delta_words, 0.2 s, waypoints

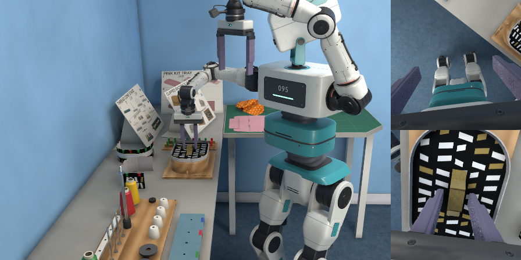R -55 691 1716, 0 100 0, -99 0 10, 44. L 128 267 1371, 0 100 0, -62 0 78, 128. Base. Camera 790, -1 34 94, 100 4 0

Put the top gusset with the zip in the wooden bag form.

R up 11 tipaway 0 close 18 L right 0 B500500500
